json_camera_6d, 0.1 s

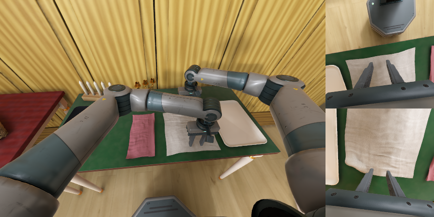R 154 1 791, 0 69 73, -100 5 -5, 45. L 173 181 620, 0 68 73, -100 5 -4, 46. Base. Camera 641, 0 -68 -73
{"right": {"position": [0.154, 0.001, 0.791], "rotation": [0.067, 0.725, -0.685, -0.998, 0.050, -0.045], "gripper": 0.045}, "left": {"position": [0.173, 0.181, 0.620], "rotation": [0.068, 0.728, -0.682, -0.998, 0.051, -0.044], "gripper": 0.046}, "base": [0.000, 0.000, 0.000]}

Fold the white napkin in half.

{"right": {"position": [0.153, 0.005, 0.795], "rotation": [0.067, 0.725, -0.685, -0.998, 0.050, -0.045], "gripper": 0.045}, "left": {"position": [0.172, 0.185, 0.625], "rotation": [0.068, 0.728, -0.682, -0.998, 0.051, -0.044], "gripper": 0.046}, "base": [0.000, 0.000, 0.000]}
